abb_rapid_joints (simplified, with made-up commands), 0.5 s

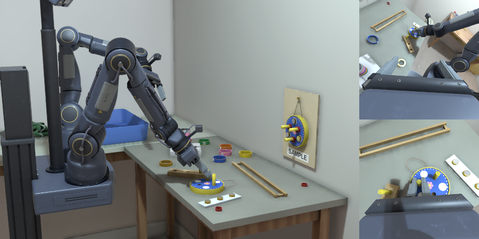R joints 26 18 13 131 49 -25 120, 456 -328 48, 63 -20 -76, -30 -95 0, 11. L joints -15 3 -3 107 36 65 119, 371 38 288, 2 -80 -60, -85 -33 40, 110. Torso joints 435. Base. Camera -172 -1765 579, 34 92 -21, 94 -35 -1
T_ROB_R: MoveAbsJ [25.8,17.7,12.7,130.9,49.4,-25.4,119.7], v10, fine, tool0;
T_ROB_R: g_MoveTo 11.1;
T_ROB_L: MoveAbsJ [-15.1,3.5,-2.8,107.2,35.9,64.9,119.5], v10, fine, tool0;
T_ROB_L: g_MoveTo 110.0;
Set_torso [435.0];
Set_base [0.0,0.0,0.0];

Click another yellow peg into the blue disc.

T_ROB_R: MoveAbsJ [25.0,17.0,12.1,130.7,51.6,-24.5,117.7], v10, fine, tool0;
T_ROB_R: g_MoveTo 0.1;
T_ROB_L: MoveAbsJ [-15.1,3.4,-2.8,107.2,35.9,64.9,119.6], v10, fine, tool0;
